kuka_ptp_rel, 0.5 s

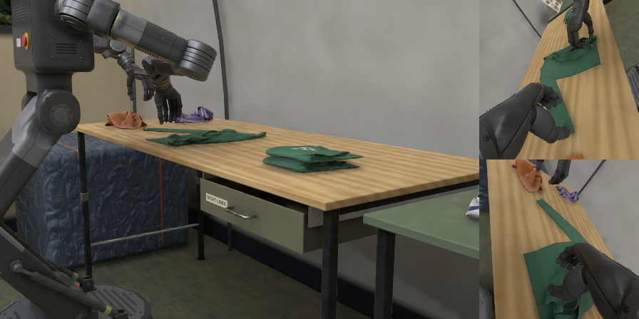R joints 65 25 -90 115 35 -65 51, 373 43 861, 1 0 -100, 71 70 0, 44, tips 15 17 124, 21 76 125, 4 77 125, -13 77 122, -27 79 109. L joints 69 80 -80 102 111 -52 -48, 413 355 921, 0 0 -100, -53 85 0, 50, tips 15 -15 124, 21 -79 125, 4 -80 125, -12 -80 121, -28 -82 109. Torso joints 321. Base. Camera -466 -1696 1062, 54 82 -18, 83 -55 0

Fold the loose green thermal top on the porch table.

R: PTP_REL {A1 2.18, A2 -3.42, A3 -1.87, A4 -5.47, A5 8.31, A6 8.55, A7 -13.97}
R: GRIP(44.3)
L: PTP_REL {A1 -3.09, A2 -5.05, A3 0.10, A4 -10.76, A5 2.04, A6 1.52, A7 -5.33}
L: GRIP(50.0)
